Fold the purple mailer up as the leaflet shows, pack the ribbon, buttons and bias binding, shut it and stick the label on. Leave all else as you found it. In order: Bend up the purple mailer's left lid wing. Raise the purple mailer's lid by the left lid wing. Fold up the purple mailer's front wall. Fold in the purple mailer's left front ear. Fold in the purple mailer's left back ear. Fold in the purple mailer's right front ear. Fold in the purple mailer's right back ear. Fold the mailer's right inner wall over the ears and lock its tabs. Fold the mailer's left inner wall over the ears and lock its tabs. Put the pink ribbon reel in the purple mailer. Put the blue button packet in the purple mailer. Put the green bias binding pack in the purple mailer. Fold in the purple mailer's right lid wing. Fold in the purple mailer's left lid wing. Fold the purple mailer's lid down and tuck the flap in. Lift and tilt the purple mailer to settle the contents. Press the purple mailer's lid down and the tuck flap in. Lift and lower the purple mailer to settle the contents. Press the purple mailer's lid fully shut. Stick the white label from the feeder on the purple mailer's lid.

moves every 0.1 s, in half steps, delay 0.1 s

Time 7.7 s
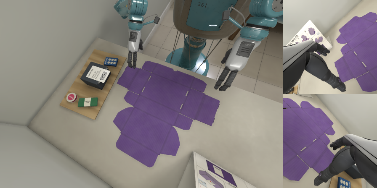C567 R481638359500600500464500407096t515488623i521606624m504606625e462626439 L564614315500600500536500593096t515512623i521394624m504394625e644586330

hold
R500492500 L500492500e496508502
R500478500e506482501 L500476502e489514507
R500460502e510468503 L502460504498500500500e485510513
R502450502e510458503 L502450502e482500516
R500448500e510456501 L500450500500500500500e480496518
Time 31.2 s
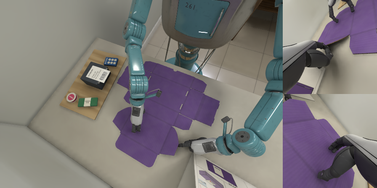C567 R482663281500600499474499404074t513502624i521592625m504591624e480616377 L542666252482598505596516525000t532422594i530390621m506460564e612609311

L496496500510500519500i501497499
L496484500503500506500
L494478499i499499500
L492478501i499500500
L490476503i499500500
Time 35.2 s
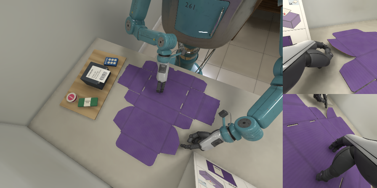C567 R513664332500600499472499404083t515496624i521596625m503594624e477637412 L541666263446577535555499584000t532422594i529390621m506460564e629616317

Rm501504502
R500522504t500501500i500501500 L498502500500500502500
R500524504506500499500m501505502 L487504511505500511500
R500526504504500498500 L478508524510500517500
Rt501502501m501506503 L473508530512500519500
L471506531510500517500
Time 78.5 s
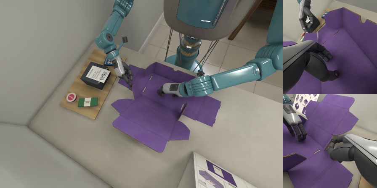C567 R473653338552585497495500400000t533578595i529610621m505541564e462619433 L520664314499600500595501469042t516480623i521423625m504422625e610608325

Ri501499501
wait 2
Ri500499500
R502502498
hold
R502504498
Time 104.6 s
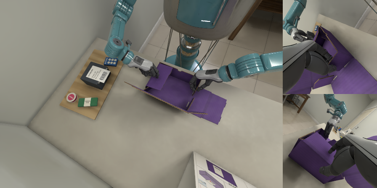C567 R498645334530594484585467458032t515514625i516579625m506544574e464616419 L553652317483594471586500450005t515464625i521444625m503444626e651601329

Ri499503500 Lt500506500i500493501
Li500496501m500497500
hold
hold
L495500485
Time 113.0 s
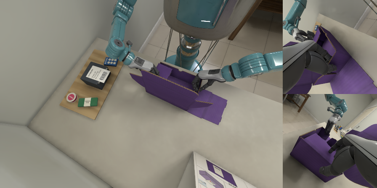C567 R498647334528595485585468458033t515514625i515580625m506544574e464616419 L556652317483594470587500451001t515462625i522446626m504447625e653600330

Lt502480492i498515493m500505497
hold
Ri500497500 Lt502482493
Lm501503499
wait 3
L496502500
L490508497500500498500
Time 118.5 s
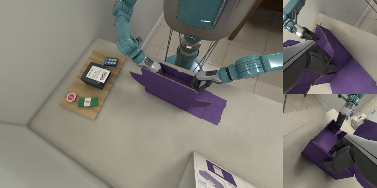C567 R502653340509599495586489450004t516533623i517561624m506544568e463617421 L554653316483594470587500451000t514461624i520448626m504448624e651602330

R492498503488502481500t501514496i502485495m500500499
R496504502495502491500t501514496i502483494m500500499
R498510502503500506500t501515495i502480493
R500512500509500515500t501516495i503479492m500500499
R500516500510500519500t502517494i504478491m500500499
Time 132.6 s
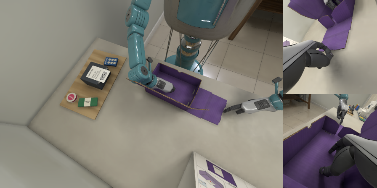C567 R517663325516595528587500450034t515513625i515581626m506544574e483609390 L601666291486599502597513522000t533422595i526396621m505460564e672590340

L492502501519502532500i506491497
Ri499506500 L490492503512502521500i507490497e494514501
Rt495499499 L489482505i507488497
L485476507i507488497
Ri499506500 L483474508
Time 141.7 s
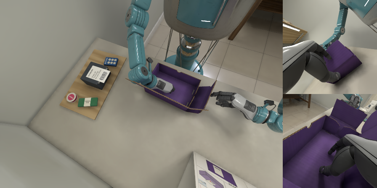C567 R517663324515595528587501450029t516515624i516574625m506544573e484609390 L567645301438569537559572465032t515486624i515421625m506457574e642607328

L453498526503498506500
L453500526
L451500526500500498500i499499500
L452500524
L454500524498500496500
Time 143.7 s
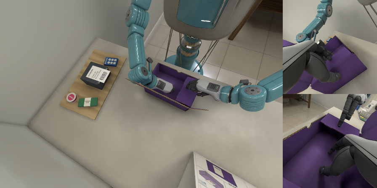C567 R517663324515595528587501450029t516515624i516574625m506544573e484609390 L547649313476596514583528451031t515487624i515426625m506456574e639600323

R499524508496500504500 L498516500483500470500t500493500i501506499
R499522508493500505500 L500516498485500472500i501505499m500500498
R499522508493502505500 L500516498486500475500t500491499i501506499m500500497
R499522508493500505500 L502514496488500479500
R499522508493500505500 L504514496492500483500
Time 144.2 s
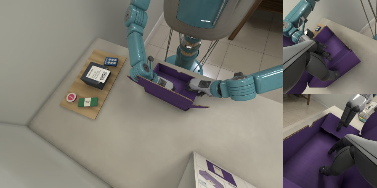C567 R517663325511597521587501450029t516515624i516575625m506544573e482612393 L548652312500600500586500450021t515479624i516429625m506456572e634595318

R499522506493500505500 L502510496493500485500t500499500m500500499
R499522506493500507500 L502510496495500489500
R497522506493500507500 L500506498497500494500
R497522506493502505500 L500504498499500494500t500497500i500507499
R497522506493502505500
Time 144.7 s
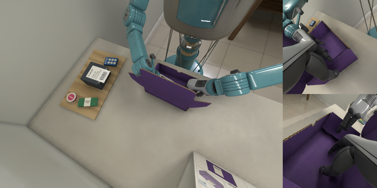C567 R518663325506599513587501450029t516515624i516574625m506544573e479614397 L548653312508600495586490450019t515477624i516431625m506456571e631594317

R497522506493500505500 Lt500497500i500507499
R498522504493500507500 L502502496500500500500t500497500i501507499
R498522504495500508500 Li501507499
Lt500498500i501508499
hold
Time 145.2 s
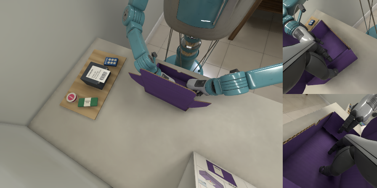C567 R518663325503600506587501450029t516515624i516574625m506544573e478616400 L548654312509599495586490450015t516474624i516432625m506456571e631594317

R496522504502500502500
hold
hold
hold
L502502498502500502500
L504502496505500509500
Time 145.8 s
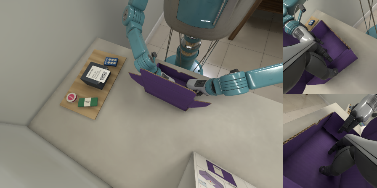C567 R518663325503600506587501450029t516515624i516574625m506544573e478616400 L548654312509599495586490450014t516473624i516433625m506456571e631594317

L507500495510500517500t500497499i501508498
L507500493512500519500
L507500493512500521500
L507500493512500521500t500499500
L507500493512500521500i500507499
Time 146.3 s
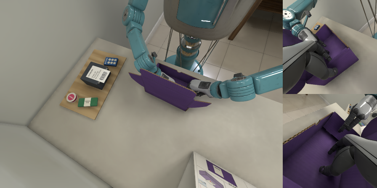C567 R518663325503600506587501450029t516515624i516574625m506544573e478616400 L549653312494600503586507450011t516471623i516434625m506456571e637597320

L507500493512500521500
L507502493512500519500t500498500
L507508493503500506500t500497500i501508498
L505514494495500491500
L503518494492500483500
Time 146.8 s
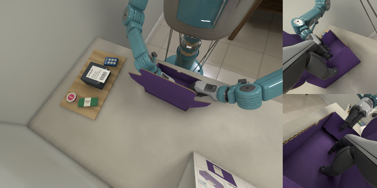C567 R518663325503600506587501450029t516515624i516575625m506544573e478616400 L549653312482598510584520451011t516471623i515435625m506455570e639599322

L503522494492500481500i501508498
L503526494492500483500e487490491
L505530494492498481500
L505534494492498481500
L504538496494500481500
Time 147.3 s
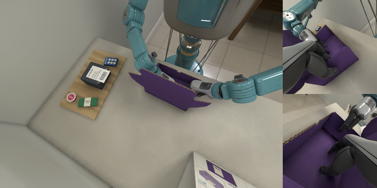C567 R518663325503600505587501450029t516515624i515575625m506544573e478616400 L549654312497600500587502450008t516470624i516439624m507456566e634595319

L507536495497500488500t500497499i501505499m500501504
Lt500495499i501507499
Lt500493498m500501501
Li501508498
Lt500492498i501509497m500501500
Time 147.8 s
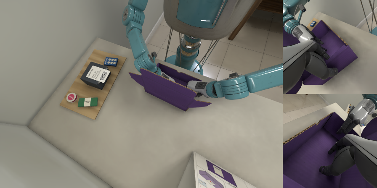C567 R518663325503600506587500450029t516515624i515575625m506544573e478616400 L548657312503600497586495450009t516472624i516440625m506455569e632595318

Lt500491498i501509497
Lt500490498i501510497
L511516493502500498500t501489497i502510497m500502499
L511506495500500496500t501488497i502511496m500501499
L509494495499498494500t501487497i502512496m500500498
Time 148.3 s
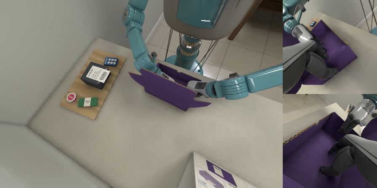C567 R518663325503600506587500450029t516516624i515575625m506544573e478616400 L548657312504600497586495449009t516471624i516441624m506454569e632595318

L504484496499498494500t500491498i501509497m500500497
L500478498498500496500t500494498i501507498
L500482500t500498499i501506498m500500497
L500490498500500500500t500499500i501505499
Li500504499m500501498
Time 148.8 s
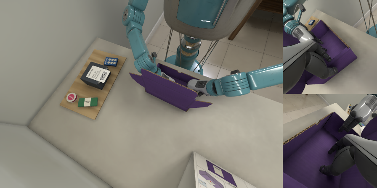C567 R518663325503600506587500450028t516516624i516576625m506544573e478616400 L549654311508599495586490450008t515470623i516440625m507454565e632593317

Lt501500500i500503499
Lt500498500i500505499m500501501
L500502498i501506499
Lt501490497i502513496m500501503
Lt502480493i504522491
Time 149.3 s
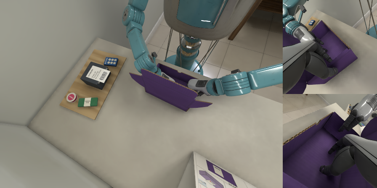C567 R518663325503600506587500450028t516517624i515576625m506544573e478616400 L549653311508599495586490450009t515471624i516439625m507455565e632593317

Lt502474490i505527487m499500500
Lt502474490i505527487m500499498
L498500498504500504500i505527487
L500500498507500511500t503473489i505528486m500500498
L502500498510500517500t503472489i505528486
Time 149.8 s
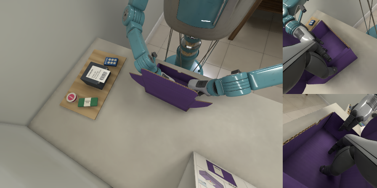C567 R518663325503600506587500450028t516517624i515576625m506544573e478616400 L549653311506600496586493450004t516468623i517443624m507455565e633594318

L502500496512500521500
L502500496512500521500
L502500496512500521500
L502502496512500521500
L502502496512500519500
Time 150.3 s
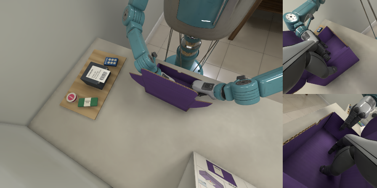C567 R518663325503600506587500450028t516517624i515576625m506544573e478616400 L550653311488599507586514450003t516467623i516443625m506456564e639598321

L500504498
L498510500500500498500t503474489i506529484m500499499
L496514500493500487500
L496518500490502483500
L496524502490502481500
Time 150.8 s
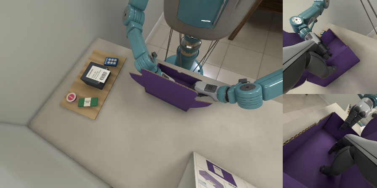C567 R518663325503600505587500450028t515517624i515576625m506544573e478616400 L550653311486599507586515451002t516466623i516443625m506455563e638597321

L496528502492500481500e481492488
L496534502492500481500i505527486
L498540502490500481500
L498540502492500483500
hold
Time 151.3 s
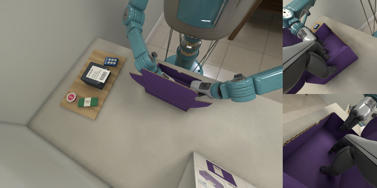C567 R518663325503600505587500450028t515517624i515576625m506544573e478616400 L549655311501600498587498450000t516467623i517448623m506455563e634594318

L502532500
hold
L502532500
hold
hold
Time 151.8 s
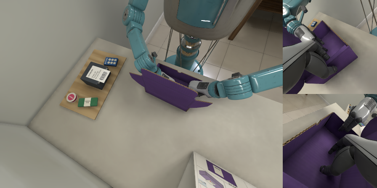C567 R518663325503600505587500450028t515517624i515576625m506544573e478616400 L549655311503600497587496450000t517467623i518449622m506455563e633594318

hold
L498502496500500500500
hold
hold
hold
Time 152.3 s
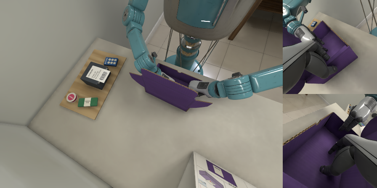C567 R518663325503600506587500450028t515517624i515576625m506544573e478616400 L549655311503600497587496450000t517467623i518449622m506455563e634594318

hold
L498502498
hold
hold
hold
L498502498
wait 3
Lt501480493i503516492
Lt501493498i501506498
Lt500501500i500499500
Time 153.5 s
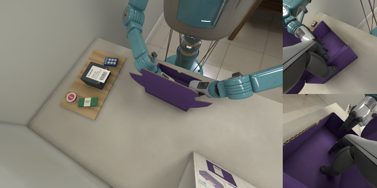C567 R518663325503600506587500450028t515517624i515576625m506544573e478616400 L549655311503600497587496450001t516468623i517448623m506455563e634594318

Lt500501500
Lt500501500i500499500
Lt500501500i500498500
hold
Lt500501499
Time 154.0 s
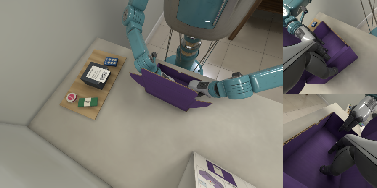C567 R518663325503600506587500450028t515517624i515576625m506544573e478616400 L549655311503600497587496450007t517471624i517444623m506455563e634594318

Li500500499
hold
Li500501499
Lt499499501i499496502m500502511
L500502498t500491499i500503500m500502509
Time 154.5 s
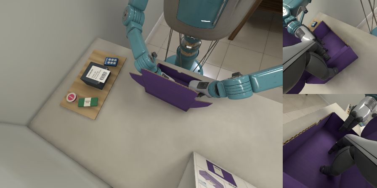C567 R518663325503600506587500450028t515517624i515576625m506544573e478616400 L549655311503600497587496450008t517472623i517443623m506455564e634594318

Lt500483496i501511496m500501505
Lt501483495i502515494m500499498
Lt500488497i501509497m500500497
Lt500492498i500502500m500500497
Lt500495499i500499501m500500497
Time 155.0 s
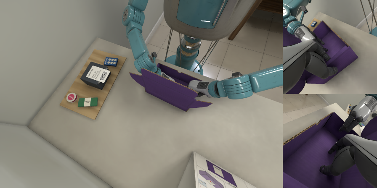C567 R518663325503600506587500450028t515517624i515576625m506544573e478616400 L549654311503600496587495450004t516468623i516445623m506455567e634594318

Lt500497500i500498501m500500497
Lt500499500i500498501
Lt500501500i500498501m500501501
Li499498500m500501503
L498506500m500501504
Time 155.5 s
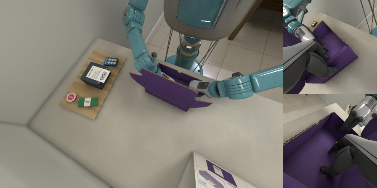C567 R518663325503600506587500450028t515517624i515576625m506544573e478616400 L549655311503600496587496450006t516470624i516441625m506456566e634594318

L498516504501500492500t500499500i500501500
L499526506499502486500t500498500i500502500
L500524504499502488500
L502514500
Lt500495499
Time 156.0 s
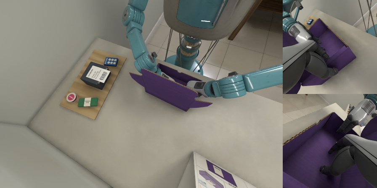C567 R518663325503600506587500450028t516517624i515576625m506544573e478616400 L549657312510599496586489450008t515472624i516441625m506456568e630595317

Lt501495499
Lt501493499i501504499
Lt502483495i502513495
Lt503473490i504522490m500500499
Lt504468487i505524488m500500497
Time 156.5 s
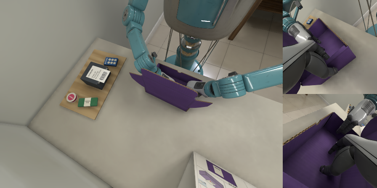C567 R518663325503600506587500450028t516517624i515576625m506544573e478616400 L549658312510599495586489449004t515469624i517446623m506455568e630595317

Lt504468487i504522489m500500497
L502500498505498509500t504469487m500500497
L502494498510498517500
L504492496514498523500m500500498
L504490496514498525500
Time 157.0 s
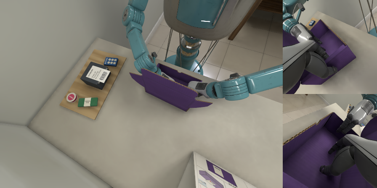C567 R518663325503600506587500450028t516517624i515576625m506544573e478616400 L549657312502600500586499450004t515469624i517448623m506452568e633596319

L505486494514498525500
L505484492514498525500m500501498
L505484492514498525500i503518490m500501499
L505484492512498525500i503516491
L501488494505498513500
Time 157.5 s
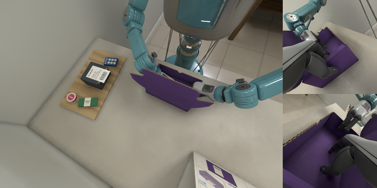C567 R518663325503600506587500450029t515517624i515579625m506544573e478616400 L550656311484598510585519451008t516471625i518450622m506448570e639599322

L498496496498498498500t505466485
L498500496493498489500t505465485
L498504498491498487500t505464484
L496508498491500485500t505465485
L496512498493500485500t505466485i503515492
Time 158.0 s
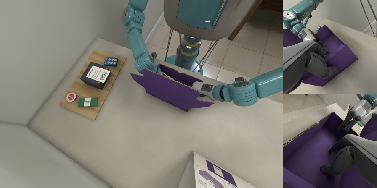C567 R518663325503600505587500450029t515517624i515579625m506544573e478616400 L550657311495600503586506450005t516469624i517450622m506449568e636597320

L496518500493498485500
L496522500491498485500
L496522500t504469486m500502499
L496520500t502471487i503518490
hold
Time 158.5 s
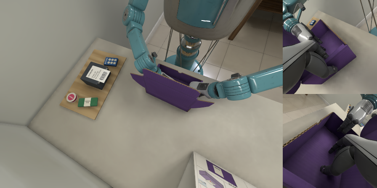C567 R518663325503600505587500450029t515517624i515579625m506544573e478616400 L550658311505600497587495451002t516469624i518451621m506451567e633596319

hold
Li503517491m500501499
hold
L498502496500500500500
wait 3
L498502498500500500500
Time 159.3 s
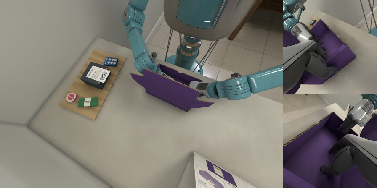C567 R518663325503600505587500450029t515517624i515579625m506544573e478616400 L550657311505600497587494451002t516469624i518451621m506452567e633596319

hold
hold
hold
L498502498500500500500
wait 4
Lt502483494i502510495
Lt500498500i500501500
Lt500501500i500499500
Lt500501500i500498500
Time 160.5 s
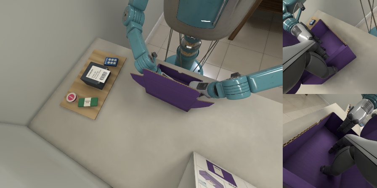C567 R518663325503600505587500450029t515517624i515579625m506544573e478616400 L550657311506600497587493451004t516470624i517450622m506452567e633596319

L500502498t500501499i500498500
Lt500501499i500498500
Lt500501499
Li500499500m500500501
hold
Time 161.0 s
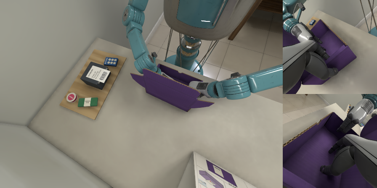C567 R518663325503600505587500450029t515517624i515579625m506544573e478616400 L550657311506600497587494451008t516472623i517446622m506452567e633596319

Lt499498501i498492503m500504507
Lt500493500i499497502m500504505
Lt500488498i500504499m500503501
Lt501490498m500500497
Lt500492498i500505498
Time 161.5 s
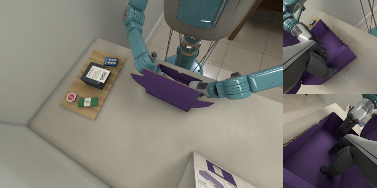C567 R518663325503600505587500450029t515517624i515579625m506544573e478616400 L550657311506600497587493451006t515470624i516443624m506455571e633596319

Lt500495499i500501500m500500497
Lt500497500i500499501m500500497
Lt500498500i500498501
Lt500499500i500498501m500502499
Li499498501
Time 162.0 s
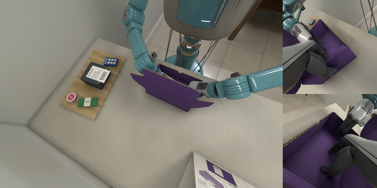C567 R518663325503600505587500450029t515517624i515579625m506544573e478616400 L550657311506600497587493451008t515470624i516442624m506453569e633595318

Lt500499500m500503501
L498502498t500497499i500501499
L494498499500502498500i500502499m500502500
L490496499498504496500t500494499i500504499m500501499
L490496499i500503500
